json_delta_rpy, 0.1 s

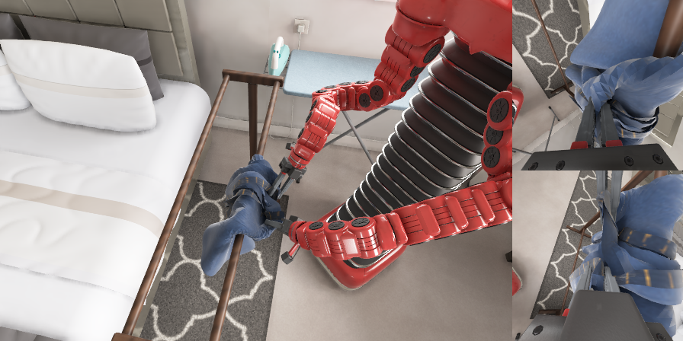R 579 -158 1044, 60 7 -80, 70 -52 48, 22. L 659 -75 1043, 16 -70 -70, 53 -54 66, 7. Camera 922 238 1958, -31 -47 -83, -83 55 0

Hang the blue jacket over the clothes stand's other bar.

{"right": {"position": {"x": 2.3, "y": -0.9, "z": -9.1}, "rotation": {"roll": 0.2, "pitch": -0.5, "yaw": -1.0}, "grip": 0.16}, "left": {"position": {"x": 1.0, "y": -1.4, "z": -9.5}, "rotation": {"roll": 0.5, "pitch": -0.6, "yaw": 0.5}, "grip": 0.06}}
